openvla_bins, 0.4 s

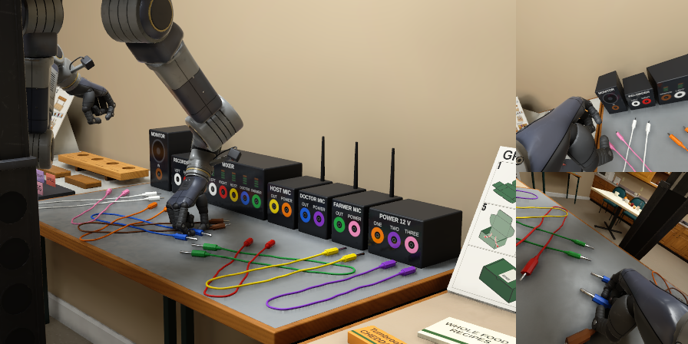R -143 148 1822, 17 98 7, -60 16 -78, 5, tips 18 32 107, 18 60 108, 6 43 74, -10 40 66, -21 39 60. L -410 -129 2105, 25 94 22, -47 32 -82, 12, tips 17 -28 106, 17 -66 108, 6 -43 74, -10 -40 66, -21 -39 60. Base. Camera 504, 0 -98 -20

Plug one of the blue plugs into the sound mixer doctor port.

128 128 128 128 128 128 0 130 142 121 131 116 120 128 128 126 128 128 125 128 128 126 128 128 128 128 128 128 31 128 128 128 128 128 128 128 128 128 128 128 128 128 128 128 128 128 128
